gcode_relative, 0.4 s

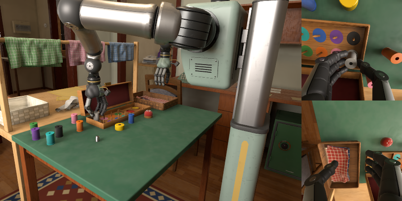R 401 -269 170, -1 1 -100, 1 100 1, 69, tips 0 -44 145, 23 43 146, 0 43 147, -23 43 146. L 556 141 52, 0 -4 -100, 8 100 -4, 24, tips 0 20 145, 23 -18 146, 0 -22 148, -23 -16 146. Base. Camera -148 809 389, 49 -83 -27, -85 -52 4

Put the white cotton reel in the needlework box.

T1 G91 G1 X0.0 Y0.0 Z0.0 A0.0 B0.0 C0.0 S69.7
T2 G91 G1 X0.0 Y0.4 Z-0.8 A0.0 B0.0 C0.0 S9.6
T2 M100 (thumb) 0.0 2.8 1.0
T2 M100 (middle) 0.0 -1.0 -0.6
T2 M100 (ring) 0.0 -1.2 0.0
